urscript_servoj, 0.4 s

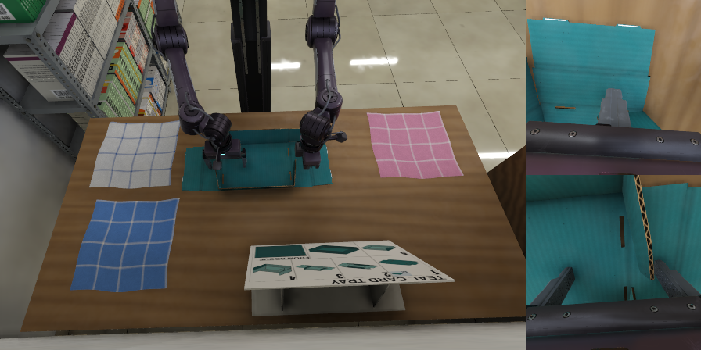R joints 14 5 -18 71 -55 -78 -108, 460 -106 15, 0 0 -100, -2 -100 0, 110. L joints 12 0 -4 76 -31 -88 -57, 500 163 50, 0 0 -100, 100 -3 0, 0. Torso joints 877. Base. Camera 964 12 871, -47 0 -88, 5 100 -2
servoj([0.2528, 0.0919, -0.3153, 1.2369, -0.9559, -1.3695, -1.8935]) # right
rq_move(0) # right
servoj([0.2134, 0.0047, -0.0762, 1.3346, -0.5346, -1.5400, -0.9917]) # left
rq_move(255) # left
set_torso([0.877])
set_base([0.000, 0.000, 0.0000])

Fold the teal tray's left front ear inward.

servoj([0.2606, 0.1020, -0.3368, 1.2158, -0.9350, -1.3467, -1.8995]) # right
servoj([0.0070, -0.0246, -0.0038, 1.6080, -0.5989, -1.6242, -0.9964]) # left
